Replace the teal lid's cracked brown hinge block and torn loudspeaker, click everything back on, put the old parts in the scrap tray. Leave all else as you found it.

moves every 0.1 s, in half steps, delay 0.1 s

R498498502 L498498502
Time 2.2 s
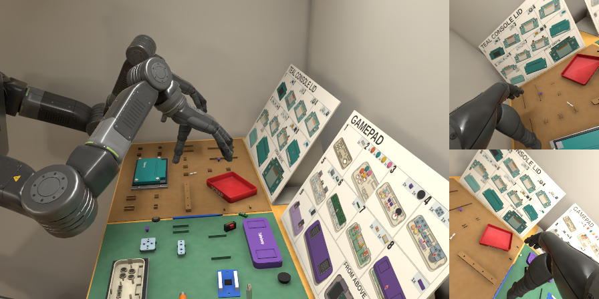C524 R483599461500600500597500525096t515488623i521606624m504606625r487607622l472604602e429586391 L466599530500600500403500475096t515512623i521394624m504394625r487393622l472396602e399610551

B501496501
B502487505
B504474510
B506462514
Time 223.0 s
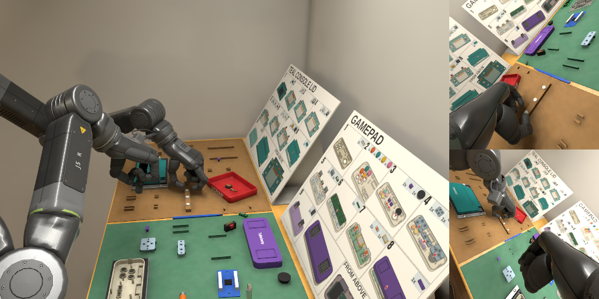C524 R452603429500600500583500556000t521544580i517547624m506543574r490540566l478538560e432594348 L472633480500600500404500527008t518469607i517435608m506457574r490459566l479461559e379605516

L497504501
hold
hold
Lt500496500i501503500
hold
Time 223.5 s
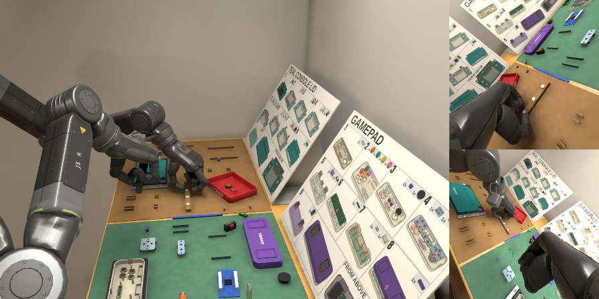C524 R452603429500600500583500556000t521544580i517547624m506543574r490540566l478538560e432594348 L472634480500600500404500527008t518469607i517435608m506457574r490459566l479461559e379606515

Li501503500
Li500503500
Li500503500
Lt500499500i500503500
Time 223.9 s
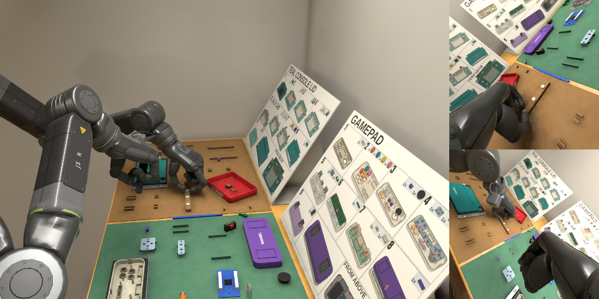C524 R452603429500600500583500556000t521544580i517547624m506543574r490540566l478538560e432594348 L472634480500600500404500527003t518465607i518439608m506457574r490459566l479461559e379606515

Lt500498500i500503500
Li500503500
Lt500502499i500503500
Lt500503499i501504500
hold
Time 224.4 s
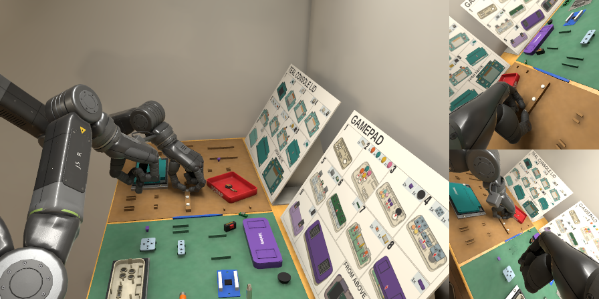C524 R452603429500600500583500556000t521544580i517547624m506543574r490540566l478538560e432594348 L472634480500600500404500527000t518464607i518442608m506457574r490459566l479461559e379606515

Li501504500
Lt500499500i500499499
Lt500496499i500502498m500500498r500500499l500500499
Lt500496500i500502500m500499500r500501500l500500501
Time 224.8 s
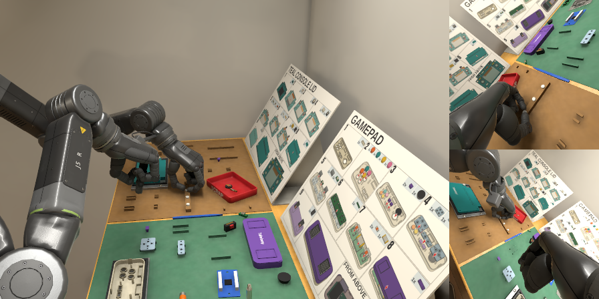C524 R452603429500600500583500556000t521544580i517547624m506543574r490540566l478538560e432594348 L472634480500600500404500527001t518467606i520446608m506457574r490459566l479461559e379606515

Lt500495501
Lt500498499i500500499l501500500
Lt501495497i501504496m500500497r500499498l500500498
Lt501492494i501507494r500500497l501500497
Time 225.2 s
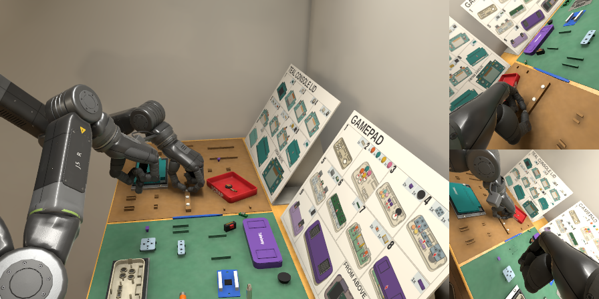C524 R452603429500600500583500556000t521544580i517547624m506543574r490540566l478538560e432594348 L472634480500600500404500527000t517464607i519445609m506456574r490460566l479461560e379606515

Lr500500497
Li501508496m500500497r500500497l501499497
Lt501491496m500500497r500500497
Lm500500497r500500497l500500498
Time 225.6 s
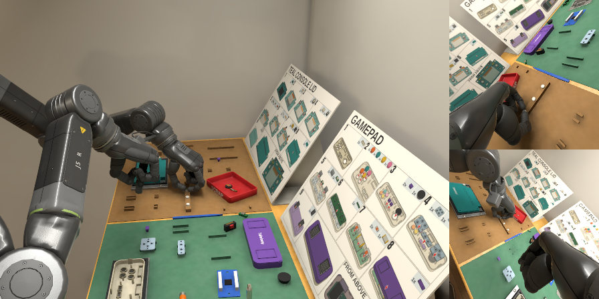C524 R452603429500600500583500556000t521544580i517547624m506543574r490540566l478538560e432594348 L472634480500600500404500527000t518465606i519445607m506456571r490460563l479461557e379606515

Lm500500497r500500497l500500498
hold
Lt501491495m500500497r500499497l500499498
Le497512479
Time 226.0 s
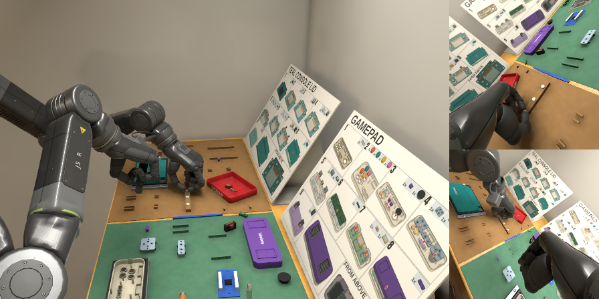C524 R452603429500600500583500556000t521544580i517547624m506543574r490540566l478538560e432594348 L472634480500600500404500527000t518465607i519446608m506456567r490460559l479460554e379606515

Lm500500497l500499498e496524456
Le494530441
Lm500499498r499499499e496528437
Lt500492496i501507496l500499499e497522440
